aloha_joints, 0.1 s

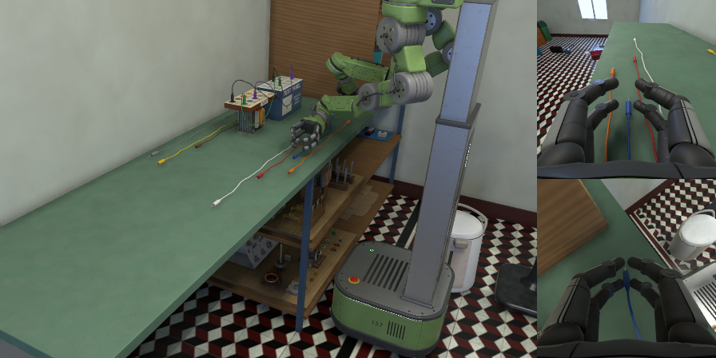R joints -9 -49 91 57 82 143 -24, 363 -313 85, -14 -65 -74, -85 46 -25, 3, tips 18 -9 147, 18 10 147, -18 12 147, -18 -11 147. L joints -35 -29 81 21 54 152 -36, 385 231 59, 4 96 -29, 100 -4 0, 22, tips 18 19 147, 18 -19 146, -18 -19 147, -18 19 147. Torso joints 688. Base. Camera -277 1800 742, 40 -80 -44, -89 -46 3
[-0.612, -0.498, 1.418, 0.368, 0.947, 2.650, -0.626, 0.17, 0.018, 0.019, 0.147, 0.018, -0.019, 0.146, -0.018, -0.019, 0.147, -0.018, 0.019, 0.147, -0.155, -0.850, 1.583, 0.990, 1.437, 2.488, -0.418, 0.02, 0.018, -0.009, 0.147, 0.018, 0.010, 0.147, -0.018, 0.012, 0.147, -0.018, -0.011, 0.147, 0.688, 0.000, 0.000, 0.000]

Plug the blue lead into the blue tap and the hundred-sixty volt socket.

[-0.610, -0.500, 1.421, 0.369, 0.951, 2.649, -0.629, 0.18, 0.018, 0.019, 0.147, 0.018, -0.019, 0.146, -0.018, -0.019, 0.147, -0.018, 0.019, 0.147, -0.156, -0.849, 1.583, 0.987, 1.436, 2.488, -0.419, 0.02, 0.018, -0.010, 0.147, 0.018, 0.010, 0.147, -0.018, -0.001, 0.142, -0.018, 0.000, 0.143, 0.688, 0.000, 0.000, 0.000]
